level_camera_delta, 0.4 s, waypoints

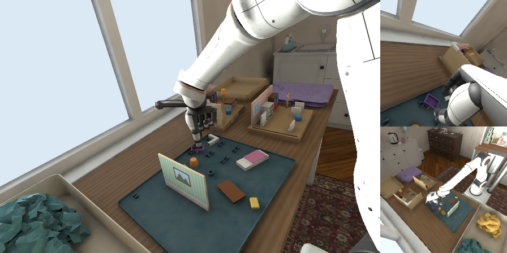R -23 419 674, 1 100 -1, 11 1 99, 26, tips 21 34 177, 22 100 178, 9 62 106, -14 57 94, -30 56 85. Base. Camera 486, -7 47 88, 99 14 0

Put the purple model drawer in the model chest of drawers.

R500539501500499501499t500501500i499499500m500500500r500500500l500500500
